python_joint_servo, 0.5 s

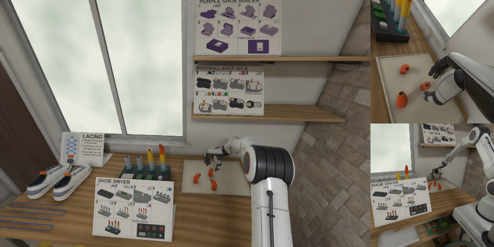R joints 7 40 84 33 44 -89, 766 26 136, 0 0 -100, 77 63 0, 57, tips 21 27 177, 34 105 178, 9 106 178, -14 57 94, -31 56 85. Torso joints 538. Base. Camera 34 163 853, 88 7 -46, 8 -100 0
arm.servo_j([0.121, 0.697, 1.463, 0.584, 0.767, -1.561])
arm.gripper.move(0.057)
arm.move_thumb(0.021, 0.027, 0.177)
arm.move_index(0.034, 0.105, 0.178)
arm.move_middle(0.009, 0.106, 0.178)
arm.move_ring(-0.014, 0.057, 0.094)
arm.move_little(-0.031, 0.056, 0.085)
torso.move(0.538)
base.move(0.000, 0.000, 0.000)

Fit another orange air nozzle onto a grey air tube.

arm.servo_j([0.115, 0.752, 1.441, 0.622, 0.720, -1.563])
arm.move_thumb(0.022, 0.027, 0.177)
arm.move_ring(-0.014, 0.057, 0.093)
arm.move_little(-0.030, 0.056, 0.085)
